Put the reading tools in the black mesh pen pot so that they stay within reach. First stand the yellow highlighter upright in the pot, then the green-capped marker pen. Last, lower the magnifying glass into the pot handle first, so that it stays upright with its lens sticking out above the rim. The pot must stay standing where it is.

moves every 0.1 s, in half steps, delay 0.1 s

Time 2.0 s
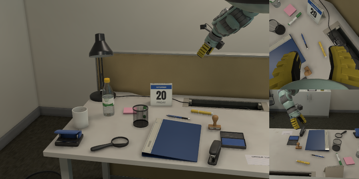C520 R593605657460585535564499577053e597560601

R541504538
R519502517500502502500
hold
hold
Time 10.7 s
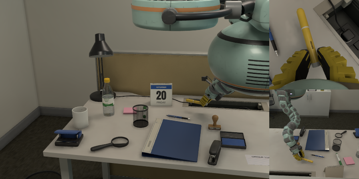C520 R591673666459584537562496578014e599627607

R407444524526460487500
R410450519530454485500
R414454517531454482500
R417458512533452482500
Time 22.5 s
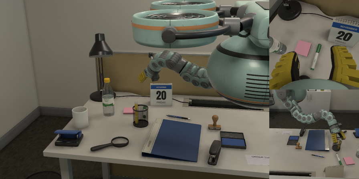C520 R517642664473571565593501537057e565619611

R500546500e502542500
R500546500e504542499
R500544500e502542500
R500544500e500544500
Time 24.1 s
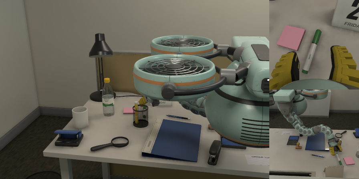C520 R517674664473571566593501537057e565652612

hold
hold
R498504502
R489520516
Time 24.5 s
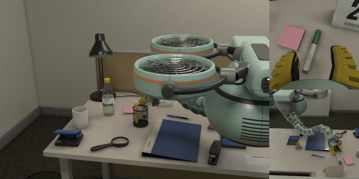C520 R517674664473571565593500537057e565652612

R479534530
R475538535
R475534533
R485536521
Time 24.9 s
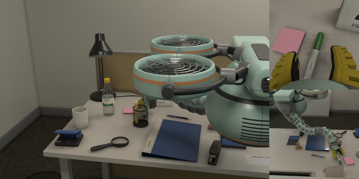C520 R513682671474571565593500537057e559650612

R491534508
R498534500
R500528500
R500514500
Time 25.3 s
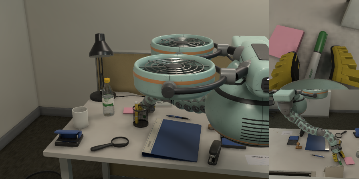C520 R512689672474571565593500537057e557651611

hold
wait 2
R500500500500500500460
R500500500500500500460
R500500500500500500460
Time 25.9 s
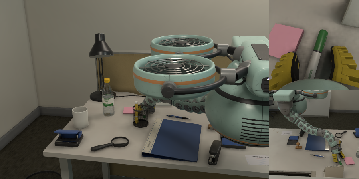C520 R512689672473571565593500537057e557652611

hold
R498500500500500500460
R500500500500500498460
R500502500500500498467
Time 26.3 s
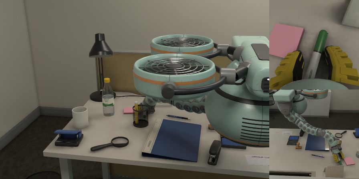C520 R512689672474571565593500537033e557651611

hold
hold
hold
hold
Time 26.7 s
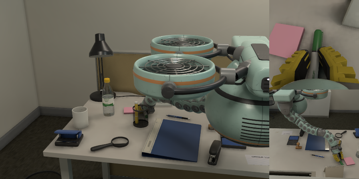C520 R512689672474571565593500537016e557651611

hold
hold
R502504500500500500495
hold
hold
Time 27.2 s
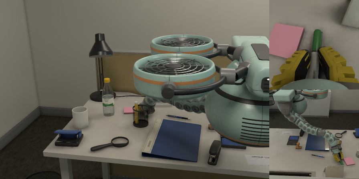C520 R512689672474571566593500537016e557651611

hold
hold
hold
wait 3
R512502512
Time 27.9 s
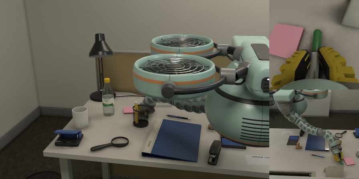C520 R512689672474571566593500537015e557651611

R524500524
R532500535
R530502531
R517502517
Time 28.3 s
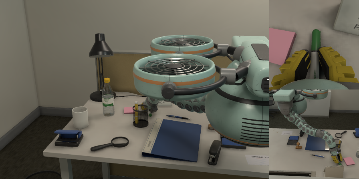C520 R517689678474571566593500537015e561652615

hold
hold
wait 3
R500504498
hold
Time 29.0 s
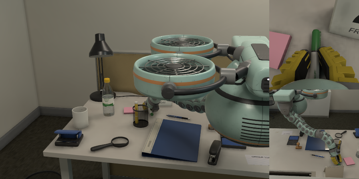C520 R518689678474571566593500537015e562652615

hold
R500504498500500500527
hold
hold
hold
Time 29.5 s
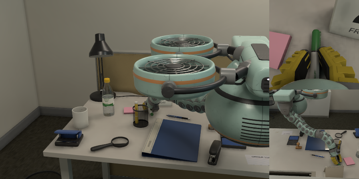C520 R518689678474571566593500537019e562653615

hold
hold
hold
hold
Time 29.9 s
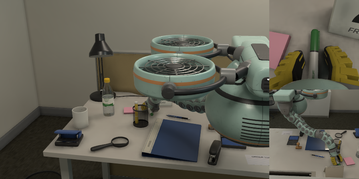C520 R518689678474571566593500537040e562653615

hold
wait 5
R500484490
R505468479
R509450472498500500500
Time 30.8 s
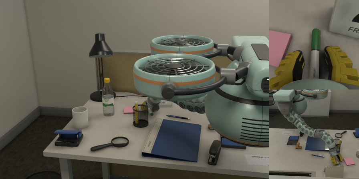C520 R518686676474571566593500537041e564653615

R513444467494504499500
R512442461481512493500
R508450454466518490500
R505472459460522489500
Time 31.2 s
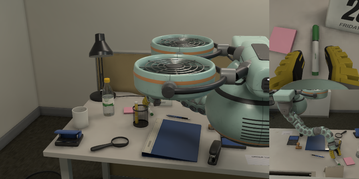C520 R521675667480579558595501532041e563647615

R507500468463522488500
R503508479476514490500
R500502490
hold
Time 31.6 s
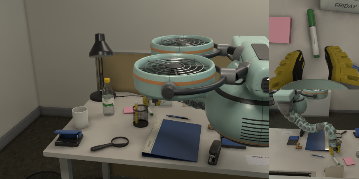C520 R521676663490589544598500522041e557640615

hold
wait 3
R502498502
hold
hold
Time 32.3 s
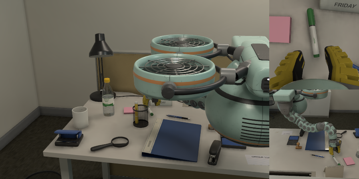C520 R521675663490589544598500522041e557640615

hold
R499528508
R498554514
R502562514
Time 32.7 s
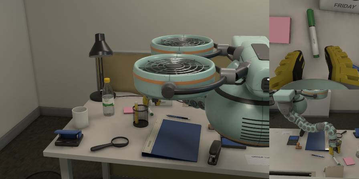C520 R521679664490589544598500522041e557642615

R501550508
R501542504e505516495
R500534500e501512496
R498518498502498502500e499508496
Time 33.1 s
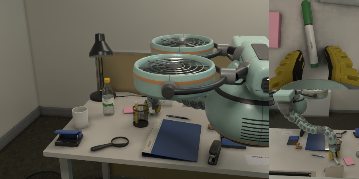C520 R521690666490589544598500522041e557645615

hold
R500506500500500500497
hold
hold
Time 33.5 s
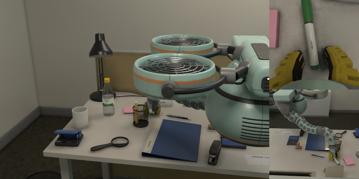C520 R521690666490589544598500522041e557645615

hold
hold
hold
R502504500500500500490
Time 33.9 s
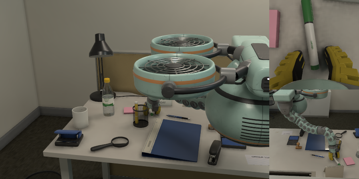C520 R521690666490589544598500522041e557645615

R502502500500500500490
R502502500500500500471
hold
hold
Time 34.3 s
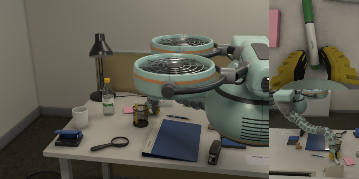C520 R521690666489589544597501522022e557645615

hold
hold
hold
hold
R500480500500500500494
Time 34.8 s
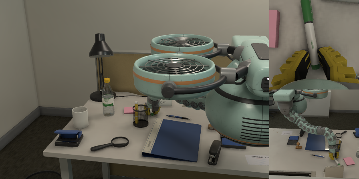C520 R521690666489589544598500522015e557646615

R498456498
R495430495500502502500
R490418490497504507500
R487414484489514518504
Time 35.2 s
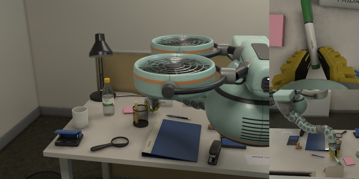C520 R521680665489589544598501521014e557641615

R486418480481524534500e515454516
R486426480477530541500e526452512
R486436478473530543500e528454511
R484440476469532544500e531464515
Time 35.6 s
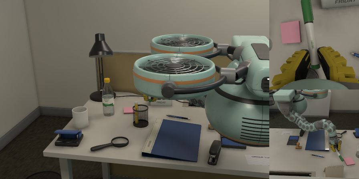C520 R519664661475590536597526503015e562632618

R484442476467532542500e534476523
R484444476464530541500e529480527
R486446476462530537500e529482527
R486448476461528535500e526484524
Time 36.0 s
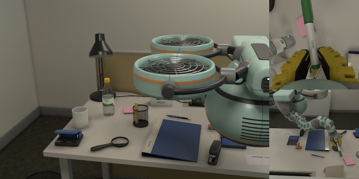C520 R516653656455586523583550474015e568627623

R486450476459528533500e525488526
R486452476455526532500
R485454474453526532500
R486458476452524528500e520498521
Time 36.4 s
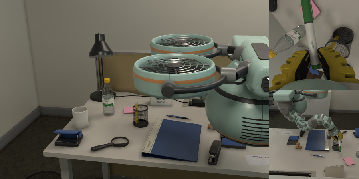C520 R512641650436577507559554440015e573625627

R486462476452522527500
R488464480449520525500
R489468482447520523500e517508517
R491472481446518519500
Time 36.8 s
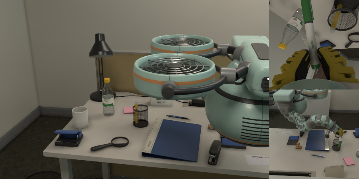C520 R510634646423564492539536415015e576625631

R491478483445516520500
R491488485444514518500
R494496487450510515500
R496498490469506509500
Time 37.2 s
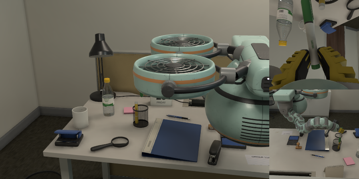C520 R508631643416550480528509404015e579629633

hold
R500500500498500500500
hold
R500504500
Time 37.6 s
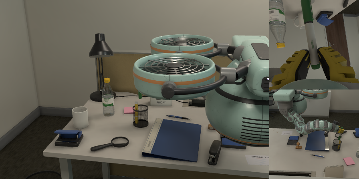C520 R508631642414545476526500404015e579630633

R499524496498500500500
R499546494498500502500
R501568494499500504500
R502580498498502502500
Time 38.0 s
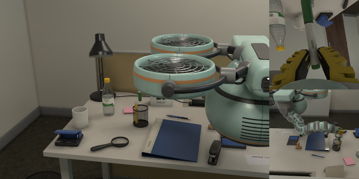C520 R508637641414544476527500404015e582637632

R502582500
R500580500
R502572500
R502564498
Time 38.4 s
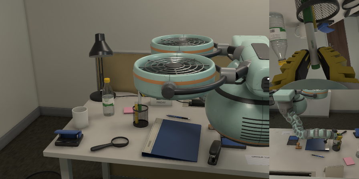C520 R508656641413543476526499403015e584648630

R500548500
R500538500
R500522500
hold
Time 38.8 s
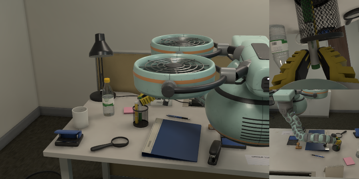C520 R508663641413543476526499403015e585653629

hold
hold
R500500500500500500513
hold
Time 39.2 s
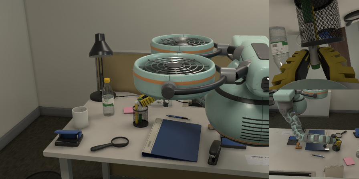C520 R508664641413543476526499403015e585653629

hold
hold
hold
hold
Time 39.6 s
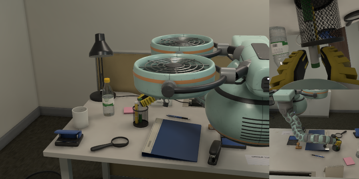C520 R508664641413543477526499403027e585653629

hold
hold
hold
hold
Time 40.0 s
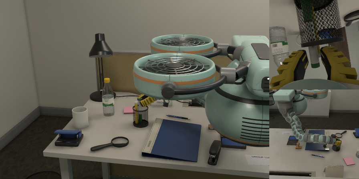C520 R508664641413543476526499403027e585653629

hold
hold
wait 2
R515484504500500500522
R530466509e526476510
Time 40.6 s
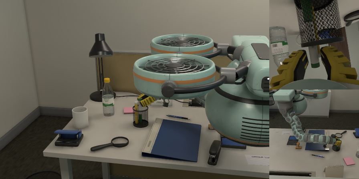C520 R508663641413543476526499403027e586653629

R536446510
R523434504500500498500
R483434483503500491500
R438446458505500483500
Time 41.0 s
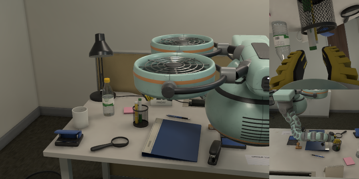C520 R514652642414545477525499403041e588644632

R414464434506498477500
R414482425506500475500
R425500417508502476500
R434512410508502476500
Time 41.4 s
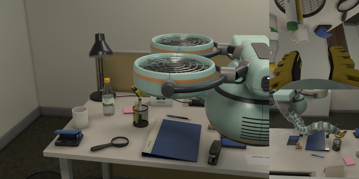C520 R497646629422559479526499403050e568635622

R443520402506502479500e427482419
R451526401506502479500
R460534399508502476500
R466536398508500478500
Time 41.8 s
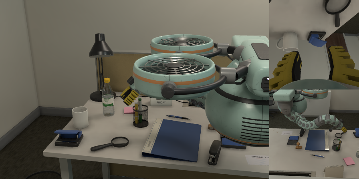C520 R486651609432571482525499403050e554633606

R471538403507500481500
R474536409505500483500
R472528422504502487500
R471520436503502491500
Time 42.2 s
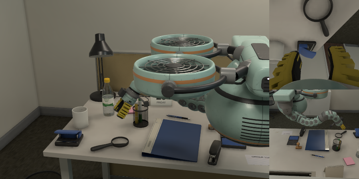C520 R479658589443580485525500403050e545633589

R481510463
hold
R500500502
hold
